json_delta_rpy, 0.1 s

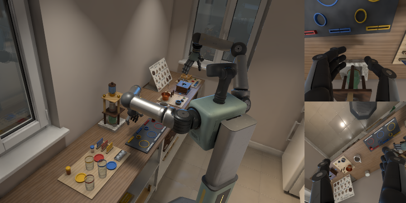R 525 -194 562, 0 0 -100, 0 100 0, 126, tips 0 -75 145, 23 74 147, 0 74 147, -23 74 147. L 632 262 130, 13 4 -99, -42 91 -2, 46, tips 0 32 145, 23 -31 147, 0 -31 147, -23 -31 147. Base. Camera -645 906 1198, 72 -47 -52, -50 -86 9

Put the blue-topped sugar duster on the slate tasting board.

{"right": {"position": {"x": 0.0, "y": 0.4, "z": 0.1}}, "left": {"position": {"x": -6.2, "y": 24.9, "z": 0.0}, "rotation": {"roll": -0.1, "pitch": 0.4, "yaw": 5.2}, "grip": 0.37}}
